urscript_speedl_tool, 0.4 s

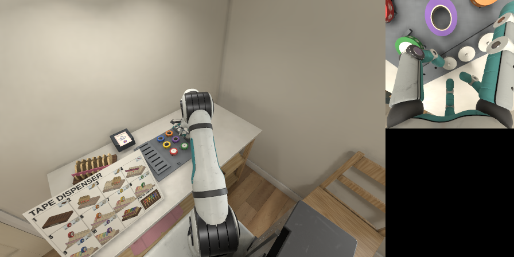R -33 765 775, 0 100 0, 71 0 70, 42, tips 0 -29 132, 111 -36 131, 17 24 132, -17 24 132, -112 -37 129. Base. Camera 1599, 0 68 73, 100 0 0

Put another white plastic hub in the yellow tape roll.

speedl(in_tool([-0.002, -0.002, 0.027, 0.00, 0.00, 0.00]), a=5)
rq_move(186)
set_thumb([0.000, 0.000, 0.000])
set_index([0.000, 0.000, 0.000])
set_middle([0.000, 0.000, 0.000])
set_ring([0.000, 0.000, 0.000])
set_little([0.000, 0.000, 0.000])
set_base([0.000, 0.000, 0.000])
